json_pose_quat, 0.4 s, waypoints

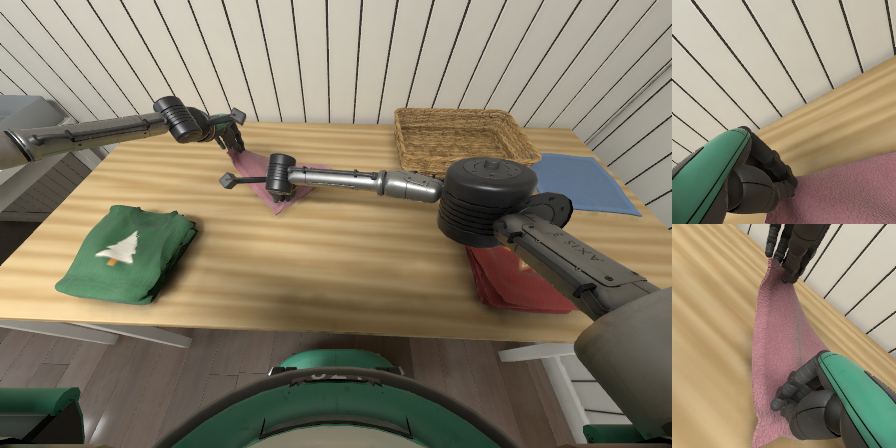R 547 164 16, 1 12 -99, 98 21 3, 0, tips 14 56 118, 21 50 124, 3 53 124, -12 48 120, -27 51 109. L 668 274 102, 22 -8 -97, -97 -11 -21, 0, tips 13 -44 125, 21 -49 125, 1 -53 127, -13 -47 122, -27 -49 110. Base. Head 0 49. Camera 124 0 500, 57 0 -82, 0 -100 0
{"right": {"position": [0.547, 0.164, 0.016], "rotation": [0.035, -0.626, -0.777, -0.048], "gripper": 0.000, "thumb": [0.014, 0.056, 0.118], "index": [0.021, 0.050, 0.124], "middle": [0.003, 0.053, 0.124], "ring": [-0.012, 0.048, 0.120], "little": [-0.027, 0.051, 0.109]}, "left": {"position": [0.668, 0.274, 0.102], "rotation": [0.042, -0.737, 0.666, -0.109], "gripper": 0.000, "thumb": [0.013, -0.044, 0.125], "index": [0.021, -0.049, 0.125], "middle": [0.001, -0.053, 0.127], "ring": [-0.013, -0.047, 0.122], "little": [-0.027, -0.049, 0.110]}, "base": [0.000, 0.000, 0.000], "head": [-0.001, 0.849]}

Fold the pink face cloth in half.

{"right": {"position": [0.545, 0.162, 0.021], "rotation": [0.038, -0.627, -0.776, -0.046], "thumb": [0.015, 0.046, 0.125], "index": [0.021, 0.046, 0.125], "middle": [0.004, 0.052, 0.125], "ring": [-0.013, 0.047, 0.121], "little": [-0.027, 0.049, 0.109]}, "left": {"thumb": [0.020, -0.079, 0.105], "index": [0.019, -0.031, 0.116], "middle": [0.005, -0.038, 0.119], "little": [-0.027, -0.049, 0.109]}, "head": [-0.001, 0.848]}
